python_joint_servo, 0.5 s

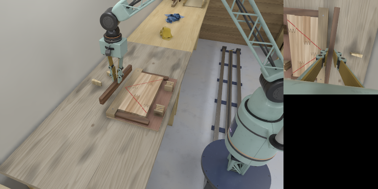R joints -9 36 88 0 55 -77, 854 137 115, 0 0 -100, 100 -7 0, 21. Torso joints 10. Base. Camera 412 946 786, 25 -71 -66, -94 -34 0
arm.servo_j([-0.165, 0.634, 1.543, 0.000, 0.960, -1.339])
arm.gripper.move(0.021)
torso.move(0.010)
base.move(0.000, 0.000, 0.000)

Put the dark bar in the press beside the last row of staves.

arm.servo_j([-0.180, 0.445, 1.813, 0.003, 0.881, -1.364])
arm.gripper.move(0.000)
